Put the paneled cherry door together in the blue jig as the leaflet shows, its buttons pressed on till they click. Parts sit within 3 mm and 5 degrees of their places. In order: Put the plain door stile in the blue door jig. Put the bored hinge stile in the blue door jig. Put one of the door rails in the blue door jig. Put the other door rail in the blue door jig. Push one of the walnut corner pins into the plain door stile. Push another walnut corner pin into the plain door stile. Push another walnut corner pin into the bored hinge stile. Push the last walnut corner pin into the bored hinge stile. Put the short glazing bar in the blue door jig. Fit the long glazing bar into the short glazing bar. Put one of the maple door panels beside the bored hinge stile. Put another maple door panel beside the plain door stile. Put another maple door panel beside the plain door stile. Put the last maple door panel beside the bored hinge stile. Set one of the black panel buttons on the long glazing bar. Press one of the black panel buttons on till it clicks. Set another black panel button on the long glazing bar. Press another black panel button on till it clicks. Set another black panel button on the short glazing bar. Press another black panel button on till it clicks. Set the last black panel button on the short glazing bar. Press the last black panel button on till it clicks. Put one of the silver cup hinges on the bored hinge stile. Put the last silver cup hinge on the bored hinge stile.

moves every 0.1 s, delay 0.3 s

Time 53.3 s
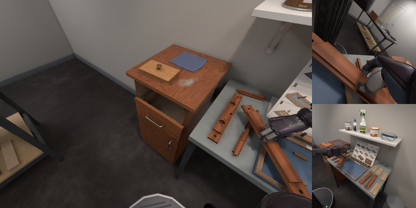C548 R605607302500600500400500494024t513523605i520560605m505560605r491536547l482535543e614542245

R525499449499474500500e489462507
R528499445499472500500e489468506
R527500445500472500500e490475504
R527502445500473500500e491479507
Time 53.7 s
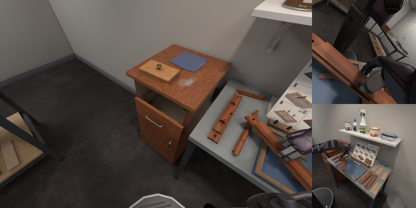C548 R613607285500600500406500465024t513523605i520560605m505560605r491536547l482535543e610527247

R525506448499474499500e492483511
R520511457499479499500e495492514
R514516468499484499500e499501514
R508517482500491500500e502508510
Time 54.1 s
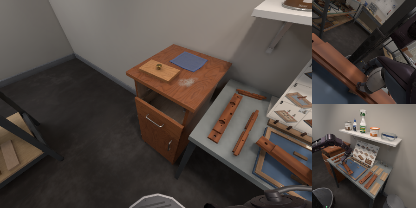C548 R624608265500600500425500434024t513523605i520560605m505560605r491536547l482535543e607517250

R503514492500495500500
hold
hold
hold
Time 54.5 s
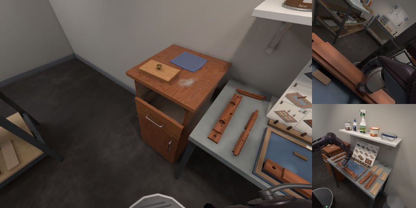C548 R628614256500600500436500423024t513523605i520560605m505560605r491536547l482535543e607518254

R500500502499500498500
R501502503
R501504503499500498500
R500506502
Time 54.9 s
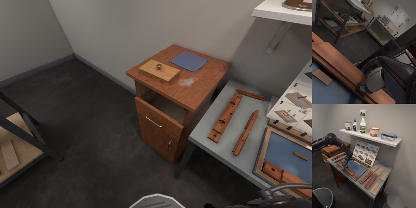C548 R629615256501600500436500423024t513523605i520560605m505560605r491536547l482535543e607519254

R499506501
R498505500
R499503500
hold
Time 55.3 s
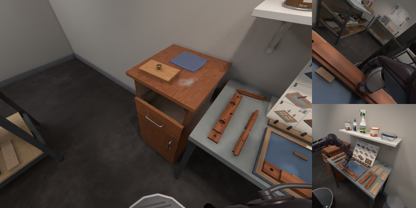C548 R629617256502600499436500423024t513523605i520560605m505560605r491536547l482535543e607521255

hold
Rt501512497i500494499m500495499
Rt500504500i500498500m500498500
Rt500499500i500501500m500501500
Rt500497500i500503500m500503500
Rt500497500i500504500m500504500
hold
Ri500499500m500499500
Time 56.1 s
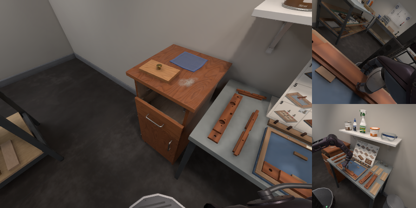C548 R629618256502600499436500423028t513521605i520561605m506561605r491536547l482535543e608521255

Rt500497500
R499499500
R499491500t500497500
R497483503500501500500t500491500i500504500m500504500r500499501l500500501
R490480519501509501500t500490500i500508500m500509500l501498502
R482484537501517502500i500508500r500499505l500499504
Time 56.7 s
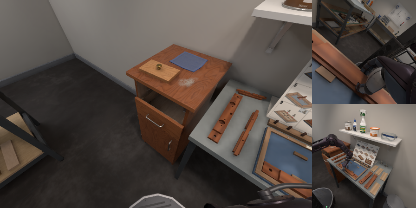C548 R629618256502600499436500423031t513518605i520562605m506562605r491536547l482535543e607520255

R477491549501524502500r500499504l500499503
R475497554500526501500
R473500555500527500500r500499503l500500501
R472500555500528500500l501500501
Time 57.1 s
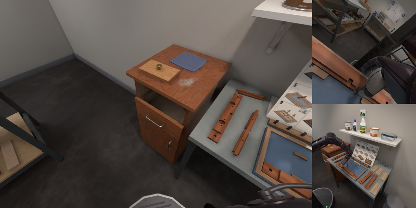C548 R625611266501600500426500433048t513509605i520570605m506570605r491534550l482533546e607519256

R472500556501528500500l501500501
R473500555501528500500r500500502l501500501
R473500556501528500500l500500501
R474500555500528500500l500500501
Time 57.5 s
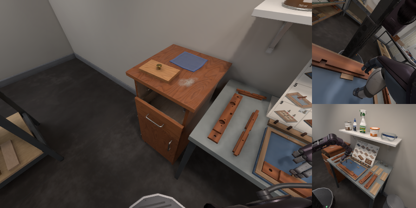C548 R615611287500600499407500465050t513508605i520570605m506571605r491533554l482533547e607523260

R473500556500528500500l500500501
R473500556501528500500l500500501
R473500556501528500500
R474500555501527500500
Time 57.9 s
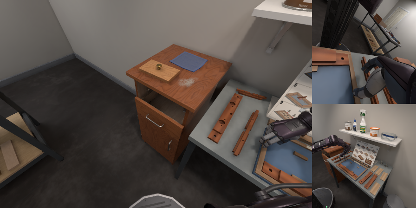C548 R605611308500600499400500501050t513508605i520570605m506571605r491533555l482533549e608527265

R474500555501527500500l501500501
R475501553501526500500
R478505546501523500500
R482509537501519500500
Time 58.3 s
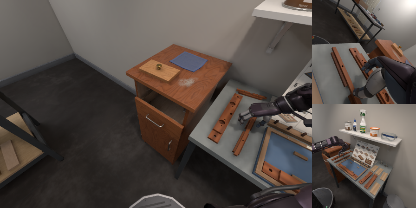C548 R594611330500600498407500537050t513508605i520570605m506571605r491533555l482533549e606530273

R489512523502512500500
R495512511502506500500
R498508503501503500500
R499503500
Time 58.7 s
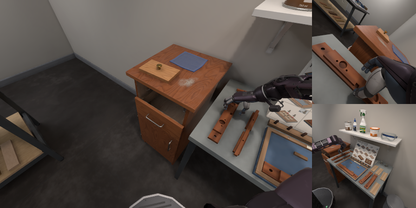C548 R587613347499600499421500561050t513508605i520571605m506571605r491533555l482533550e601531282

hold
hold
R499506500
R499511501500499499500
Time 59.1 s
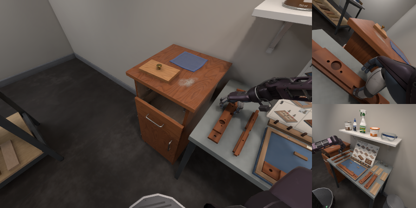C548 R586616349499600500424500564050t513508605i520571605m506571605r491533555l482533550e601532283

R500514500
R500511500
R500507499
hold
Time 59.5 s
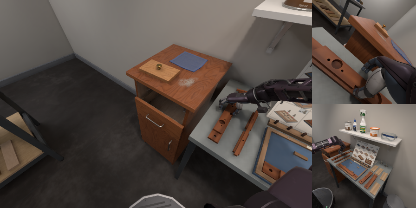C548 R586619349500600499423500564050t513508605i520571605m506571605r491533555l482533550e600535284

hold
Rt500504500i500495500m500495500
hold
Rt500504500i500495500m500495500
Rt500504500i500495500m500495500
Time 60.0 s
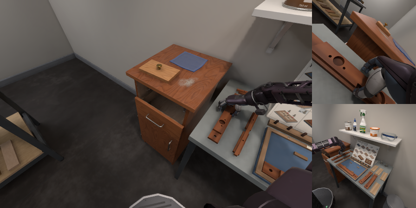C548 R586621349500600500423500564050t513508605i520570605m506571605r491533555l482533550e601536285

Rt500500499i500495500m500495500
Rt500499500i500495500m500495500
Ri500495500m500495500
Ri500495500m500495500
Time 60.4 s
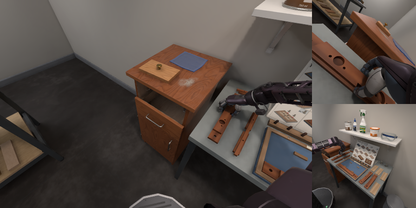C548 R586621349500600500423500564039t513511605i520564605m506564605r491533555l482533550e601536285

Ri500494500m500495500
R499499499i500494500m500494500
Ri500499500m500494500
Rt501507500i499497499m500498499
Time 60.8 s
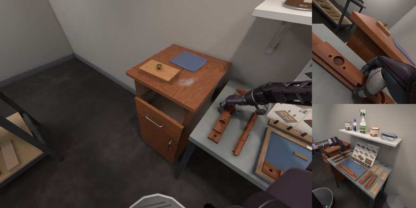C548 R586621349500600500423500564035t512510605i520558606m506558606r491533555l482533550e601536285

Rt501514498i499495498m499497497r500500498l500500498
Rt501519497i499493497m499494496
Rt501514498i499495498m500496498r500500497
Rt501510499i499494499m500495499l501500498
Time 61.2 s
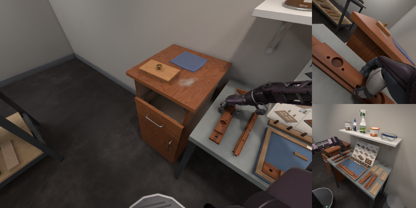C548 R586621349500600500423500564033t512509605i520555605m506555606r491533555l482533550e601536285

Rt501511499i499493499m500494499r500500498
R499498499t501512498i499492498m500493498r500500498l500500498
R499495500t501515497i499491498m500492498r500500498l500500498
R499488500
R498480498500501500500t501516497r500500498l500501498
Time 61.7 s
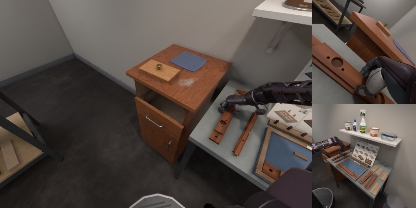C548 R586621349500600500423500564025t513515604i519553605m505553605r492533552l483533547e601536285

R497471491500504500500
R497464484500508500500
R495465475500513500500m499492497r500501499l500501499
R494473468500517500500
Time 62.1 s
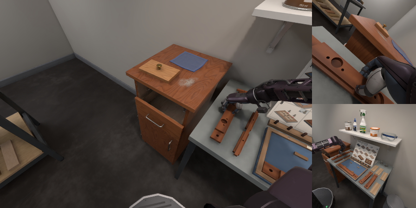C548 R586616349500600500424500564024t513515604i519552606m506552605r492533550l482534545e601531282

R494481464500519500500
R494487463500519500500
R494491463499519500500t501517497r500501499l500500499
R494494464499519500500
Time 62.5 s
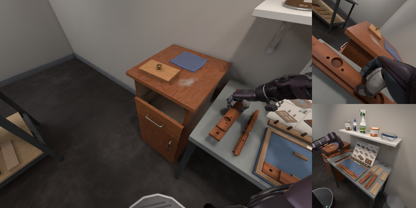C548 R584605340500600500434500575024t513515605i519552606m505552605r492534548l482535544e601520273

R494495466499518500500
R494497469500516500500
R495498476500512500500
R496499484499508500500r500501499
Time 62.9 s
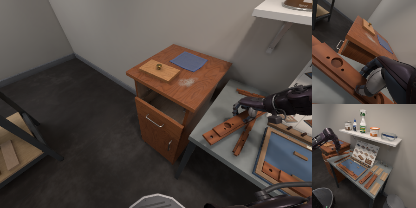C548 R583601326499600500456500590024t513515605i519552606m505552605r492535548l481535543e600509261

R498499492499504500500
hold
hold
hold
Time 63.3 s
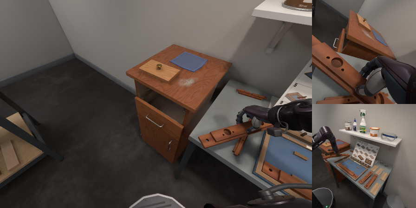C548 R581601316499600500474500596024t513515605i519552606m505552605r492535547l481535543e599505254

hold
B500499499
B501494490
B503485475
B505474458
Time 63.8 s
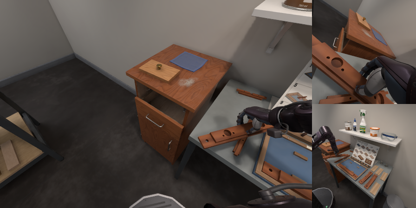C548 R581601316499600500474500597024t513515605i519552606m505552605r492536547l481535543e599505254

R502501501 B506466445
B506460436
B507459434
B506461437
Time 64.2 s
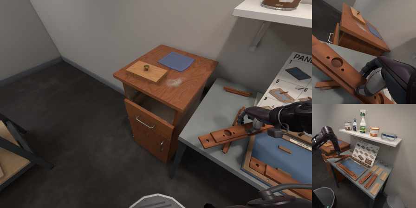C548 R582601316499600500474500597024t513515605i519552606m505552605r492536547l481535543e600505254

B505466445
B504474458
B503485475
hold
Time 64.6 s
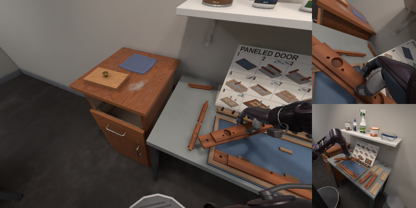C548 R581601316499600500474500597024t513515605i519552606m505552605r492536547l481535543e598505253

hold
hold
hold
hold
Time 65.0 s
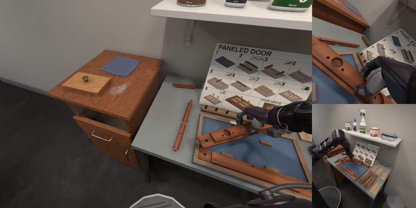C548 R580601316499600500474500596024t513515605i519552606m505552605r492536547l481535543e598505254

hold
hold
hold
R504502502500505500500
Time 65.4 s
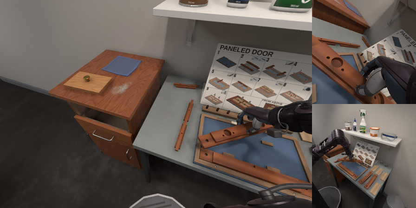C548 R581601316499600500474500597024t513515605i519552606m505552605r492536547l481535543e599505254

R509506504500510500500
R514510506500514500500
R515511507500517500500
R517511508500518500500
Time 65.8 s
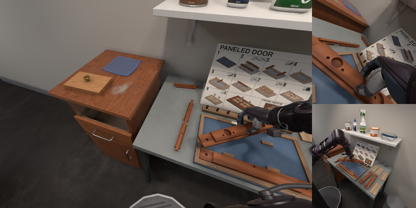C548 R583602317499600500480500598024t513515605i519552606m505552605r492536547l481535543e599506255

R517511508500518499500
R517511508500518499500
R517512508500519500500
R516513508500518500500
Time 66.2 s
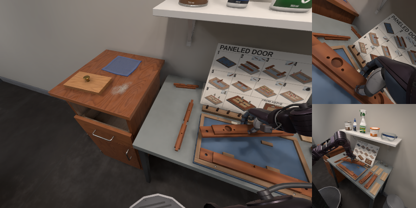C548 R589606320499600500503500600024t513515605i519552606m505552605r492536547l481535543e601509258

R515513507500516500500t500516497m500491496
R511511506500512499500
R507509503500508499500
R502505501
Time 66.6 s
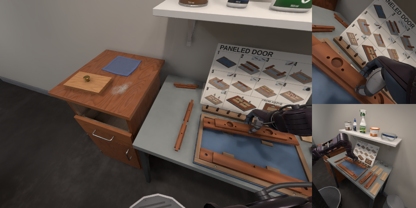C548 R596612323499600500527500596024t513515605i519552606m505552605r492536547l481535543e602514262

hold
R499499500500500500500
hold
hold
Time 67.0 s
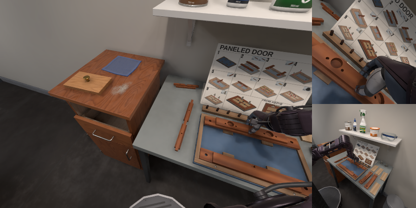C548 R598615324500600500534500594024t512515605i519552606m506552605r492536547l481535543e603516264

R500500502500501499500e499500504
R501501504501503499500e499502506
R500504503
R500506502
R500506500500500499500
R499505500
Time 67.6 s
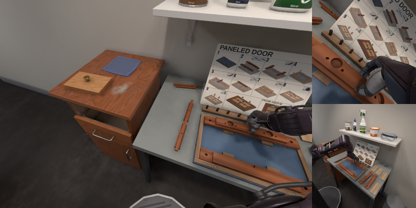C548 R599615325500600501536499593024t512515605i519552606m506552605r492536547l481535543e603517265

hold
hold
hold
R499500499t501513498i500494498m499493497
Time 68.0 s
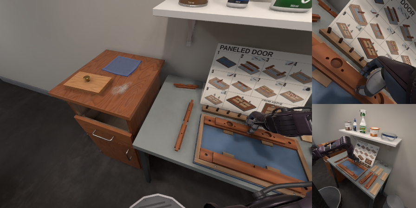C548 R599618325501600501536499593024t512515605i519552606m506552605r492536547l481535543e604520266

Rt500504499i500498499m500498499
Rt500499500i500501500m500501500
Rt500497500i499503500m500503500
Rt500497500i499504500m500504500
hold
Rt500498500
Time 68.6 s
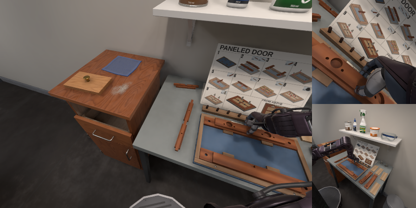C548 R599618325501600501536499593028t512513605i520553606m506554605r492536547l481535543e604520266

Rt500498500
R499498500
R499491500
R501483498500502500500t500494500i500511500m500510500r500500501l500500501
R512481489500510501500t500493500i501514500m500514500r500498505l501498504
